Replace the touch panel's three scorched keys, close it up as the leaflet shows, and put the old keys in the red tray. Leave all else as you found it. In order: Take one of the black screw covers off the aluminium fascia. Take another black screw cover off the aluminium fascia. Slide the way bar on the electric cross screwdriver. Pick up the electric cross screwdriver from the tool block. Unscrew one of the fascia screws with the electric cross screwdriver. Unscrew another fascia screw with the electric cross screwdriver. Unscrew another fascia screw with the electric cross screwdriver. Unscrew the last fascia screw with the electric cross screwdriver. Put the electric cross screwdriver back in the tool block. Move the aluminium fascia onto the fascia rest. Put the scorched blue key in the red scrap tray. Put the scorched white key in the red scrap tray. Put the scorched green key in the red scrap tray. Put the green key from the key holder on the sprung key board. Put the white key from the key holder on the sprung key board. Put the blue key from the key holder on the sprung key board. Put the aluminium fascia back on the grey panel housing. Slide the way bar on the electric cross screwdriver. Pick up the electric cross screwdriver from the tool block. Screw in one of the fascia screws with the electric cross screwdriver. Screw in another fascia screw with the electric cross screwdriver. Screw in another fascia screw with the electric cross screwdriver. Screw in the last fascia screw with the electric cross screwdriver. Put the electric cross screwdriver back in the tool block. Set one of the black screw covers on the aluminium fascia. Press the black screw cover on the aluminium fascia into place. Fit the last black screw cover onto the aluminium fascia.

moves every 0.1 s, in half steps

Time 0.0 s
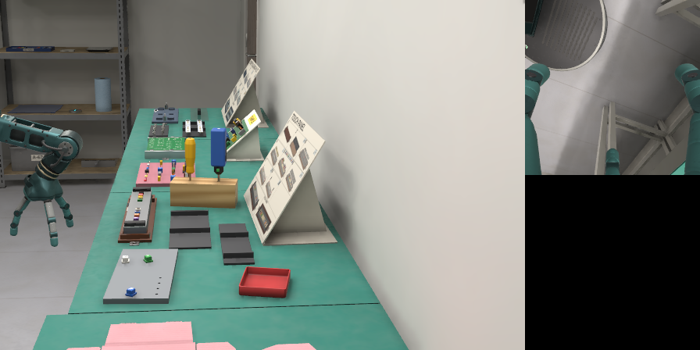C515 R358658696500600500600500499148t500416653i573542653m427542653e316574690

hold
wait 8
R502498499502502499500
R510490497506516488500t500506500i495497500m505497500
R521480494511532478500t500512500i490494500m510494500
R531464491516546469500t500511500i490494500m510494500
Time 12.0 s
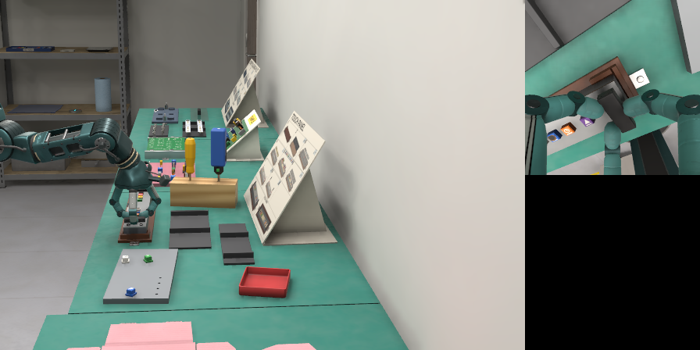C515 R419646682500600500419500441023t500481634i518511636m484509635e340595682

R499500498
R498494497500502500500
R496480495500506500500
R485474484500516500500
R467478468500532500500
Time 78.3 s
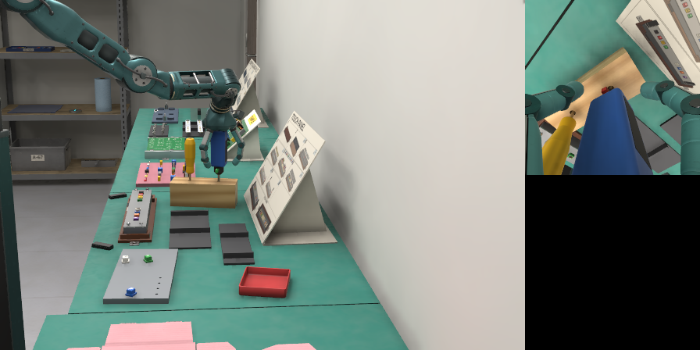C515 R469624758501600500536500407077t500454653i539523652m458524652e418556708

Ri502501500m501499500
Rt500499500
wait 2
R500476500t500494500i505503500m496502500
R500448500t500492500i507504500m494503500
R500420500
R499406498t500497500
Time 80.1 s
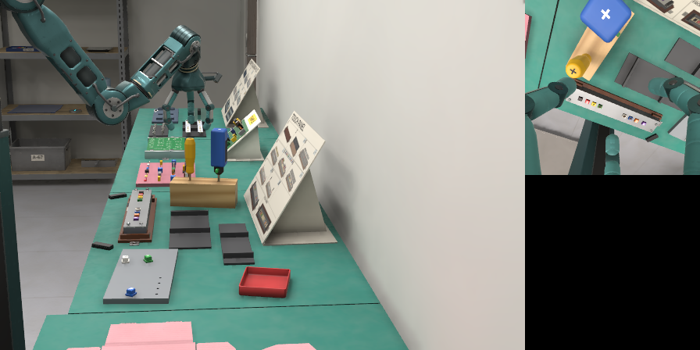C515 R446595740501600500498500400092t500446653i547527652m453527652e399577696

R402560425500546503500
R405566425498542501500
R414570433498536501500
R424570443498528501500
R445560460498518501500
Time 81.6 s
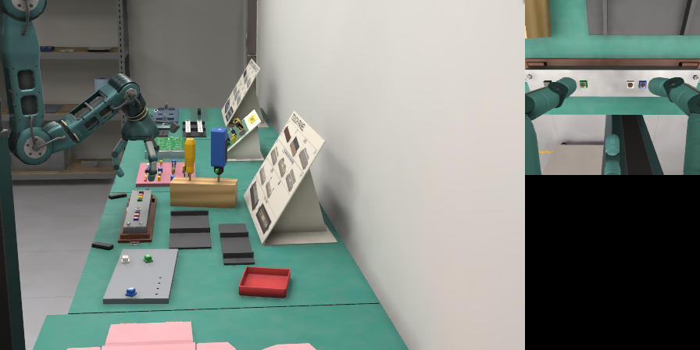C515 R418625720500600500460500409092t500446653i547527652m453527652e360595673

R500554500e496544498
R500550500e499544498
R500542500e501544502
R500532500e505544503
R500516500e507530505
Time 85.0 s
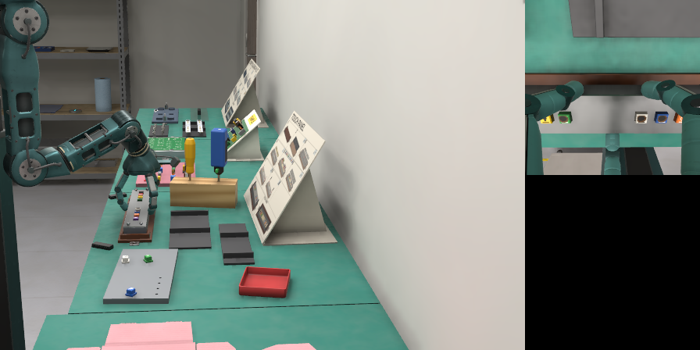C515 R418647720500600499460500409075t500454653i539523652m461523653e357607671

R500486500
R500482500
R500482500
R500488500
hold
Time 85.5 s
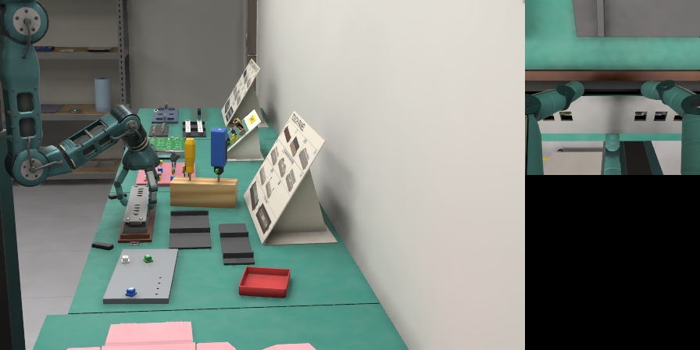C515 R418643720500600499460500409075t500454653i539523652m460523653e358607671

R500498500
hold
R500496500
R503488498
R508476494
R523470484
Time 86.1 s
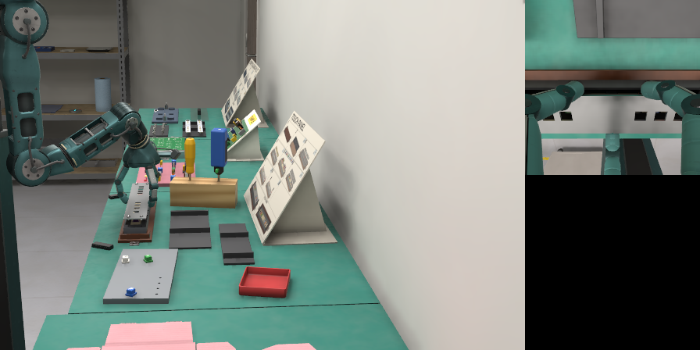C515 R419641719500600499460500409075t500454653i539523652m460523653e359608672

R539470475
R554474465
R563478457
R566484455
R566488455
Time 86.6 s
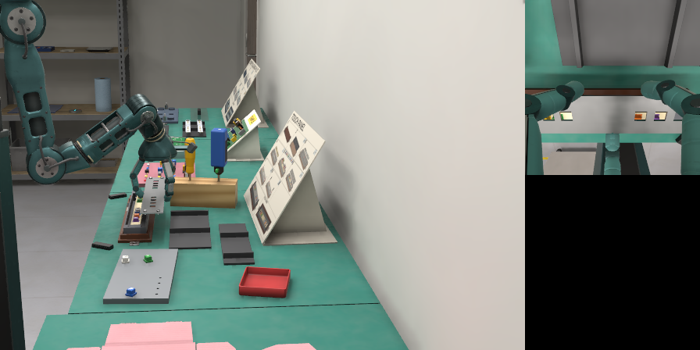C515 R432635710500600500460500409075t500454653i539523652m460523653e369607676

R568490454
R568492454
R568494454
R568496454
R568500454
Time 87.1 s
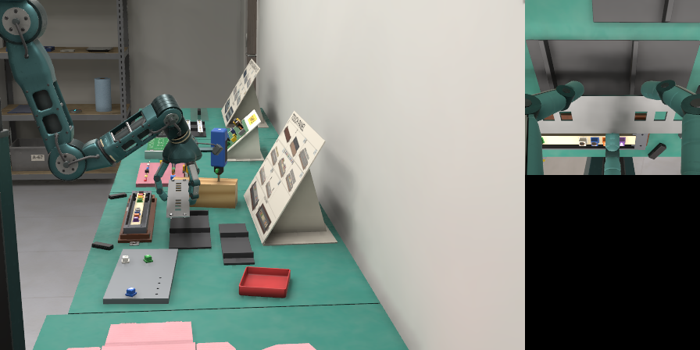C515 R450633698500600500460500409075t500454653i539523652m460523653e383604675

R566502455
R566504455
R568504454
R568508454
R566512455
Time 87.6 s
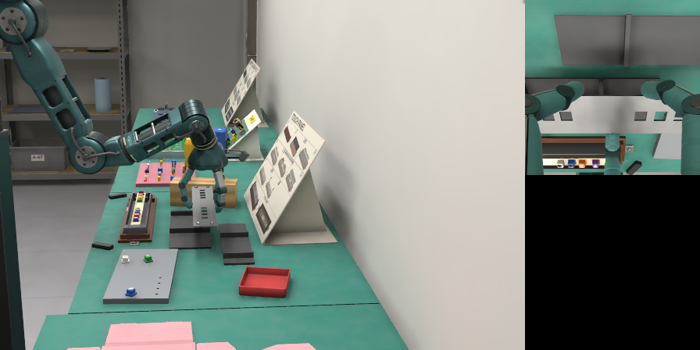C515 R467635686500600500460500408075t500454653i539523652m460523653e398599672

R564518455
R564520455
R562528459
R557536462
R542542472
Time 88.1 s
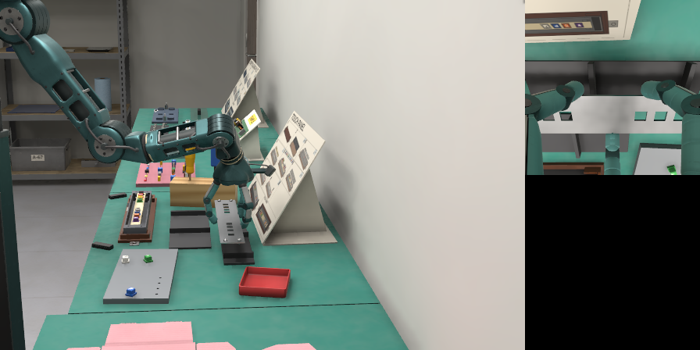C515 R483642675499600500460499408075t500454653i539523652m460523653e411590667

R526542482
R511534491
R505524496
R502518499
R500516500
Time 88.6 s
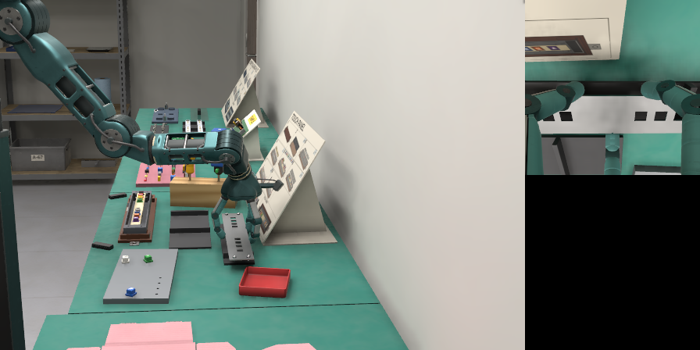C515 R487649672500600500460500408074t500455652i539523652m460523653e414587665

Rt500497500i501501500m502499499
Rt500496500i502501500m503498499
Rt500494501i503502500m505497499
R498514501t500494502m507496499
Rt500494503i501500501m509495499
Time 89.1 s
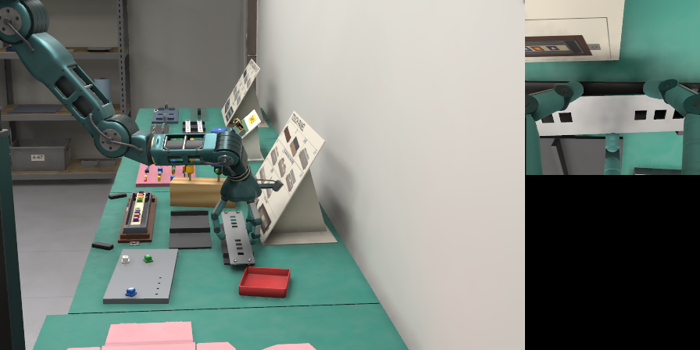C515 R487649672502600501460502408077t500454652i542524652m460523652e414588665

Rt500495503i498499501m510494499
hold
hold
Rt500501499i497498499m500500499
Rt500498499i502501500m494503501
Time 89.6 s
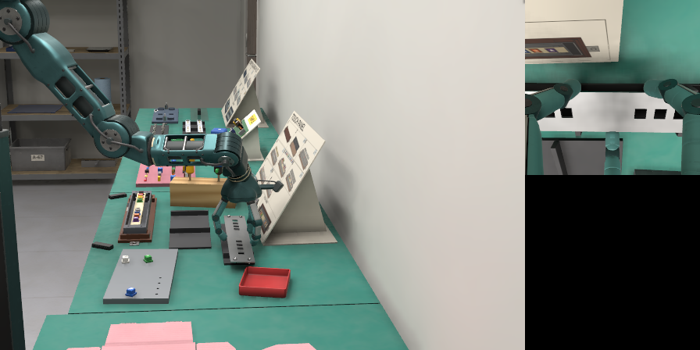C515 R487650672502600501460501409078t500451654i542524653m461522653e414588665

Rt500485502i513507502m484509503
Rt500474502i524514501m474515502
Rt500470499i527516498m472516498
Rt500482498i519511497
R500500500t500487497
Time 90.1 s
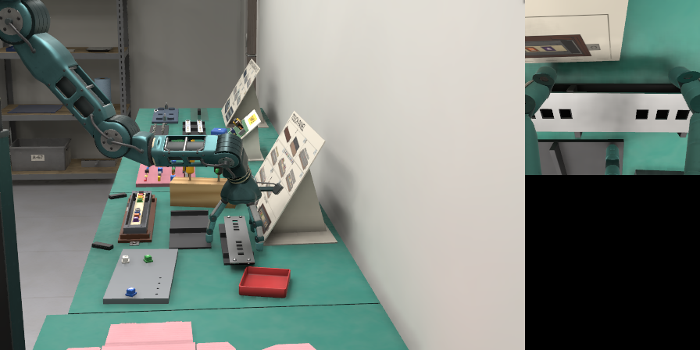C515 R487651672500600500460500409144t500420654i570540653m431540653e414588665

hold
Rt500496499
Rt500501500
R500496500t500508500i497499500m503498500
R500480500t500513500i493496500m508496500
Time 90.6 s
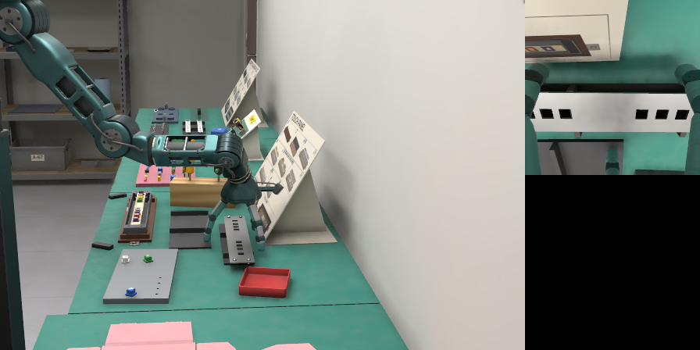C515 R487651672500600499460500409148t500417653i572542652m429541652e414588665

R498462501t500512500i490494500m510494500
R487454506503498500500t500509500i490494500m510494500
R470454514507494502500t500506500i490494500m510494500
R443458528512488503500t500505500i490494500m510494500
R419460539517482502500t500505500i490494500m510494500
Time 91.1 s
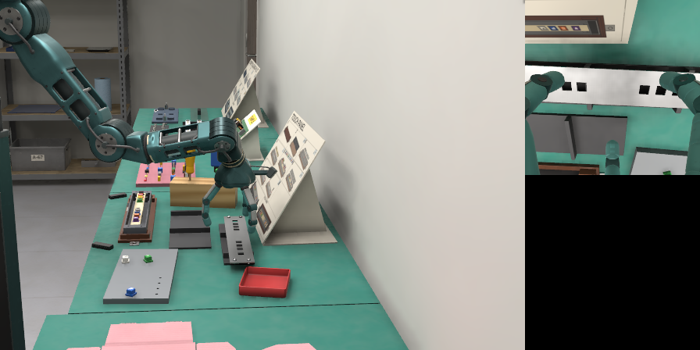C515 R481640675500600504464504407115t500433653i556533653m445532653e409591666

R399468547521480501500t500506500i490494500m510494500
R392472550524478501500t500507500i490494500m510494500
R389480553526476500500t500508500i490494500m510494500
R389484553524476499500t500509500i490494498m510494497
R389490553524476499500t500509500i490494493m510494492
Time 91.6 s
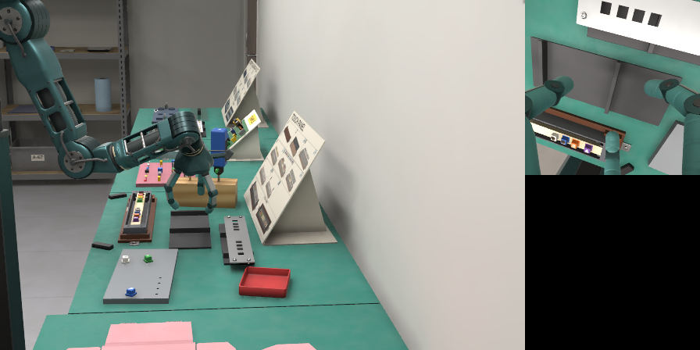C515 R454633689499597523482523404084t500444653i541524652m460523652e389602668

R390492554524476499500t500508500i490494489m510494488
R387496554526476497500t500510498i489494486m510494487
R390502554528478496500t500512493i490494491m510494492
R396510549525480496500t500512489i491495495m509495496
R410518544522482495500t500512487i492496499m507496499
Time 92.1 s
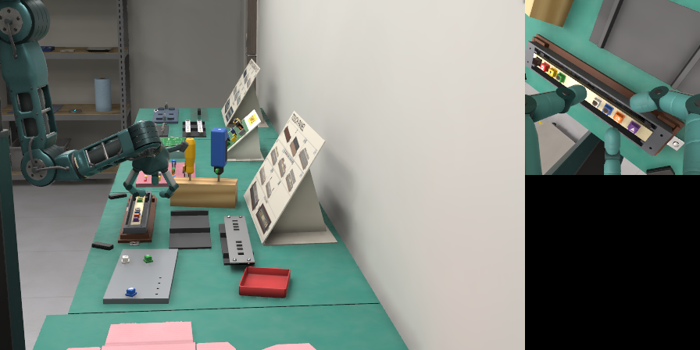C515 R426633703497590543503543410047t500461646i525514637m476514637e366607672

R435524531516486498500t500511490i495497499
R462528520510492500500t500509495
R486518508t500507499
R497508502t500505500
Rt500496501i499499499m501499499
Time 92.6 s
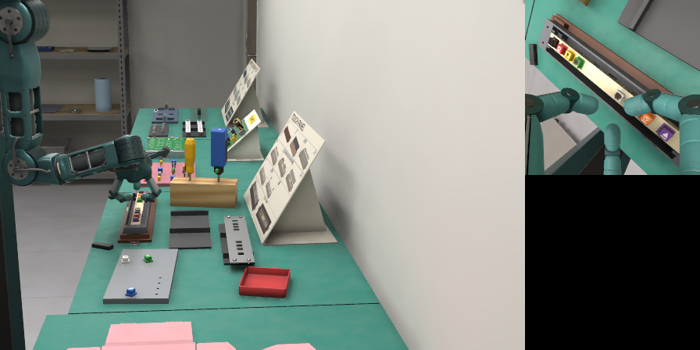C515 R416637708495587549509550414031t500475637i520511636m480511637e356607673

Rt500503500i499500500m501500500
hold
hold
hold
hold
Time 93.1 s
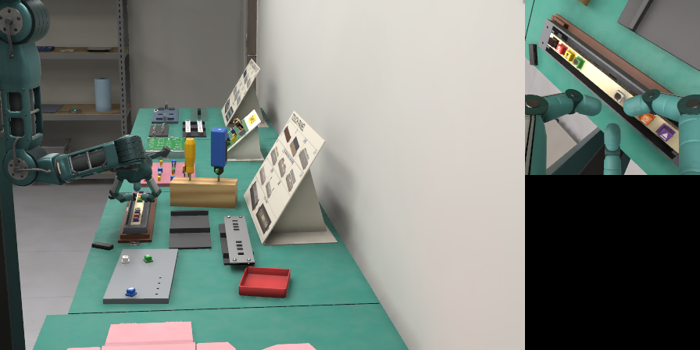C515 R416637708495587549509550414028t500478637i519511636m481511637e357607673

R499518498502498499500
R499536498
R499542498
R502534499
R502526499
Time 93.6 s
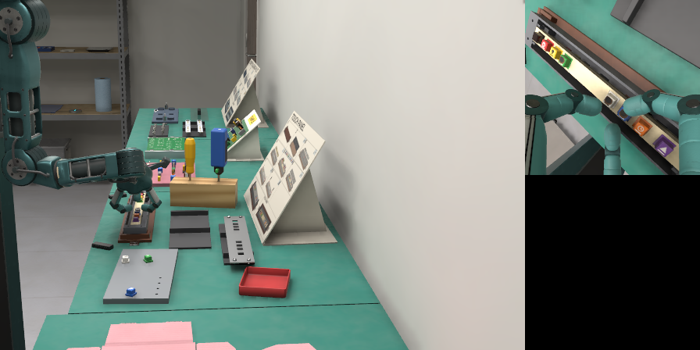C515 R416645708495586550510550414028t500478637i519511636m481511637e356607673

R500520500
hold
hold
hold
Rt500505500i496498500m505497500
Rt500510500
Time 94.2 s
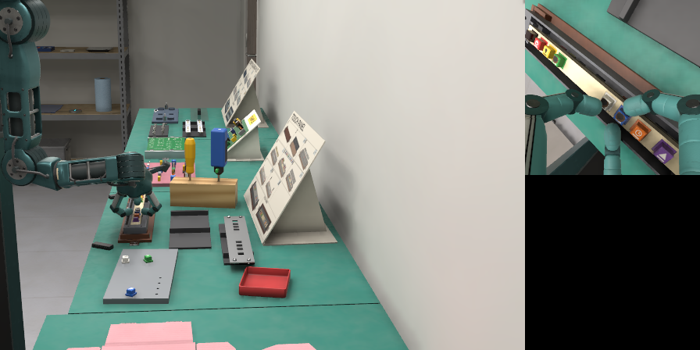C515 R416647708495587550510550414026t500479637i518511636m482511637e356607673

Rt500504500i496497500m505497500
Rt500504500i496497500m505497500
Rt500503500i496497500
Rt500500499i499500499m501499499
Rt500501498i497498497m503498497
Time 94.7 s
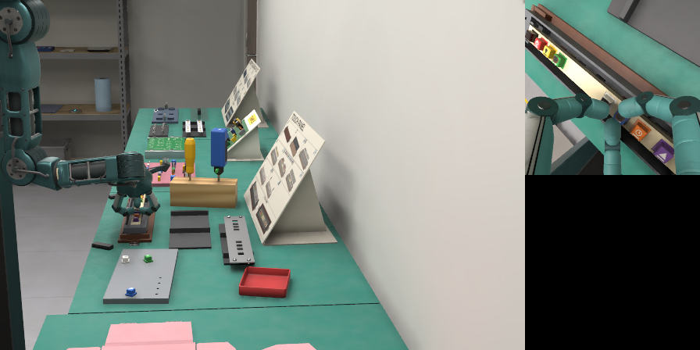C515 R416647708495587550510550414013t500487637i514508637m487508638e356607673

Rt500502497i494497495m506496495
Rt500504497i493496495m507496494
Rm507496495
Rt500501499
Rm507496495
hold
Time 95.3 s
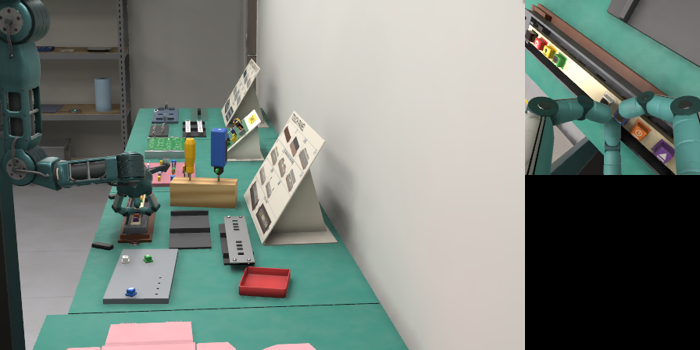C515 R416647708495587550510550414011t500490633i514508637m487508637e356607673

R500496500
R500490500
R502478499
R505468496500502500500
R515464483497508502500
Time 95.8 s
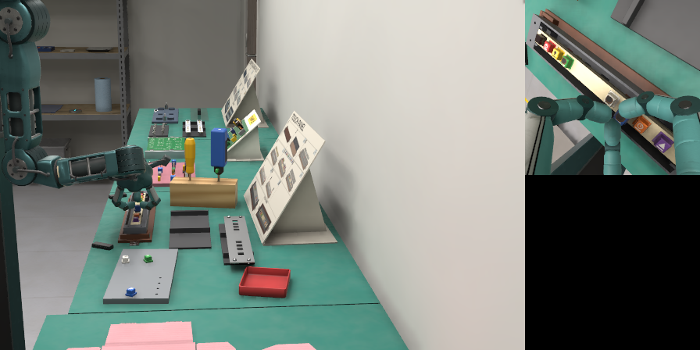C515 R417642707495587550509550414012t500490633i514508637m487508637e356607673

R531468462493518508500
R554474439489530512500
R570480421486540514500
R579484409483546514500
R582488404483548514500
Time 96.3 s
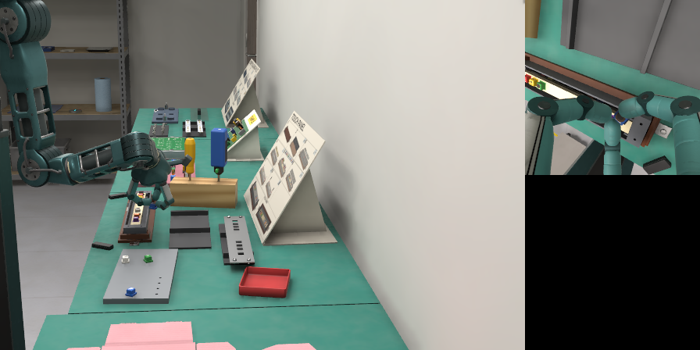C515 R433637689500591541476539411012t500490633i514508637m487508637e366607670

R582492404483550514500
R585494404483552511500
R583496406485552510500
R583500406485550507500
R585502404485552507500
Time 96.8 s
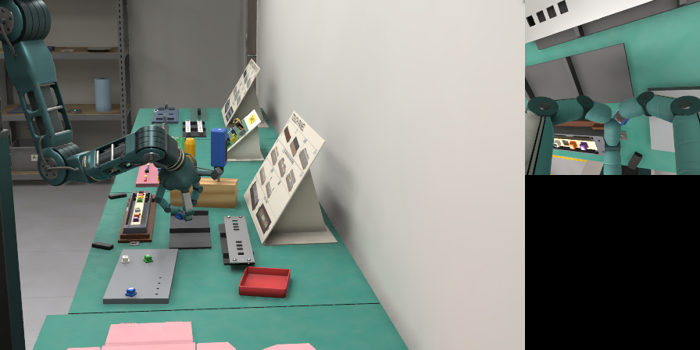C515 R454636664506596528436525427012t500490633i514508637m487508637e381604663

R585502404485552504500
R583504406487552503500
R584506403488552502500
R582508404487554500500
R585510404489554499500
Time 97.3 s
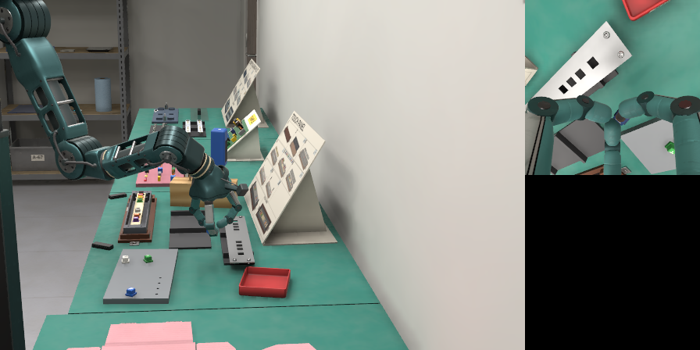C515 R476637638512598514409517463012t500490633i514508637m487508637e394598654

R583514406489554496500
R583516406489552496500
R580520411491550495500
R575524417492546493500
R559528433492538493500
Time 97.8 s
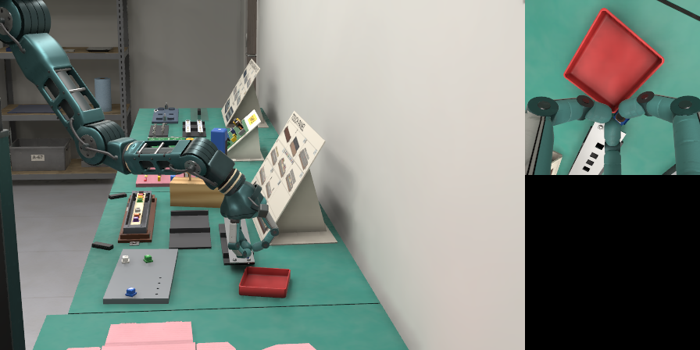C515 R496642615518598501402518504012t500490633i514508637m487508637e408587646

R539528456493526495500
R521524478495514497500
R508514494
hold
hold
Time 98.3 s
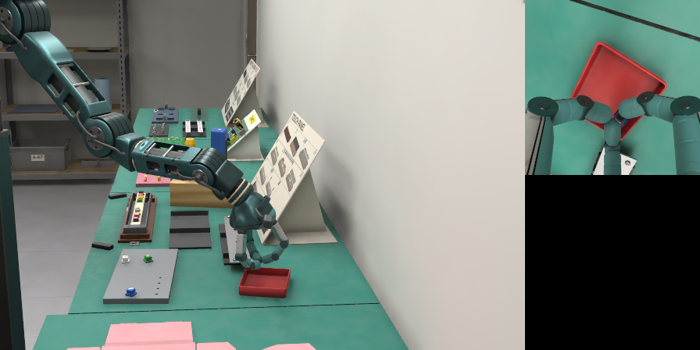C515 R500645610520598497403520512012t500490633i514508637m487508637e413582644

hold
hold
R498520501
R498540504500502497500
R498544504
R500534503
